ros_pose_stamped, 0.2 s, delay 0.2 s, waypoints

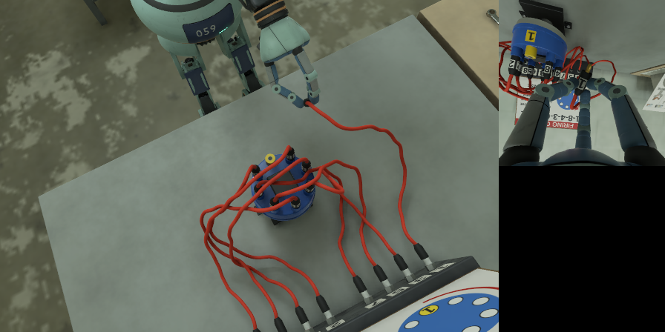R 471 65 191, 79 3 -61, 18 94 28, 14, tips 0 -14 148, 11 10 149, -10 12 149. Base. Camera 762 -129 784, -34 5 -94, 44 89 -11
pose: {position: {x: 0.4711, y: 0.0655, z: 0.1913}, orientation: {x: 0.144, y: 0.887, z: 0.086, w: 0.431}}
gripper: {position: 0.0138}
thumb: {thumb_x: 0.0000, thumb_y: -0.0139, thumb_z: 0.1480}
index: {index_x: 0.0114, index_y: 0.0100, index_z: 0.1489}
middle: {middle_x: -0.0096, middle_y: 0.0123, middle_z: 0.1490}
base: {forward: 0.0000, left: 0.0000, turn_left: 0.000}

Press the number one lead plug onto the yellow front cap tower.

pose: {position: {x: 0.5151, y: -0.0353, z: 0.2009}, orientation: {x: 0.109, y: 0.784, z: -0.070, w: 0.607}}
gripper: {position: 0.0000}
thumb: {thumb_x: 0.0000, thumb_y: 0.0125, thumb_z: 0.1316}
index: {index_x: 0.0056, index_y: -0.0075, index_z: 0.1421}
middle: {middle_x: -0.0045, middle_y: -0.0060, middle_z: 0.1427}
base: {forward: -0.0006, left: 0.0000, turn_left: 0.000}
